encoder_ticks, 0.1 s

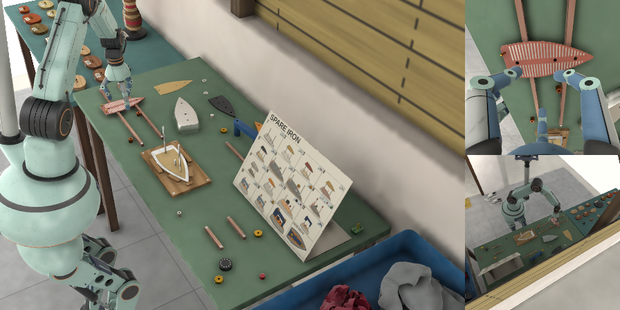R joints -42 36 101 -10 38 90, 358 340 67, 0 -2 -100, 76 -65 1, 84, tips 0 -45 147, 26 15 147, -64 37 147. Torso joints 276. Base. Camera -374 -1370 1246, 46 62 -63, 80 -60 0
1568,2462,3199,1937,2479,3071,84,0,-45,147,26,15,147,-64,37,147,276,0,0,2048

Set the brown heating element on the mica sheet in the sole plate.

1539,2492,3140,1947,2504,3004,84,0,-45,146,26,15,147,-65,38,146,276,0,0,2048
